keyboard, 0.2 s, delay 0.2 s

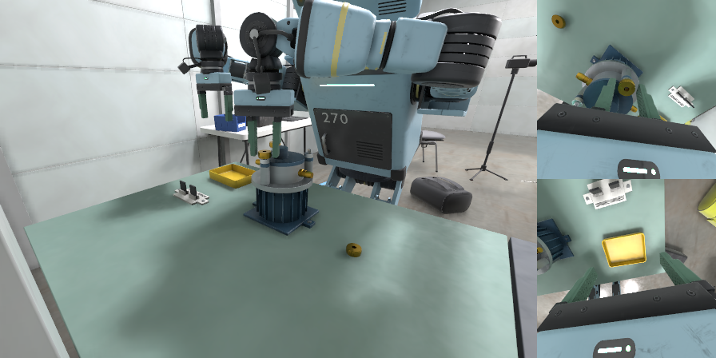R -163 89 780, 0 100 0, -76 0 65, 110. L -9 131 505, -1 100 1, -97 -1 26, 37. Base. Camera 311, 0 36 93, 100 1 0

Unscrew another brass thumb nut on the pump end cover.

L> e23
